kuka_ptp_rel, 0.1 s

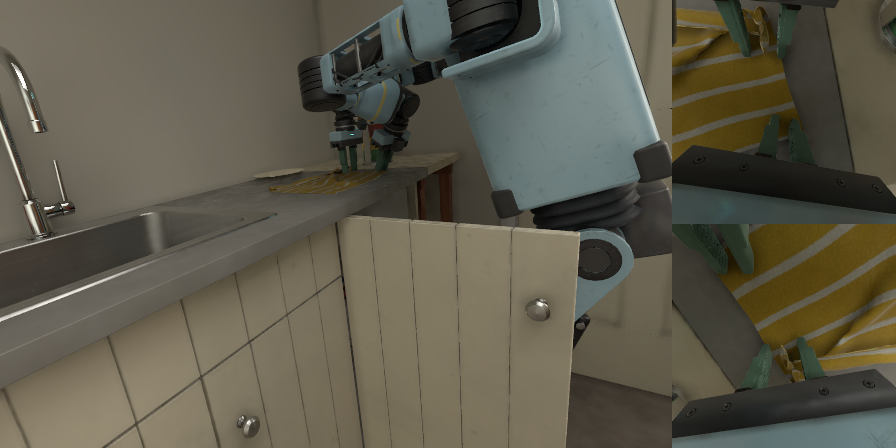R joints 113 26 -108 87 95 -74 -114, 529 -130 930, 0 0 -100, 11 99 0, 36. L joints 100 -5 -99 98 50 -81 89, 418 -141 929, 48 -16 -86, -33 -94 0, 15. Torso joints 467. Base. Camera -97 839 1064, 57 -78 -26, -82 -56 -12

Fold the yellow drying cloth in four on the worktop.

R: PTP_REL {A1 -0.06, A2 -0.02, A3 -0.01, A4 -0.03, A5 -0.04, A6 0.03, A7 0.00}
R: GRIP(28.8)
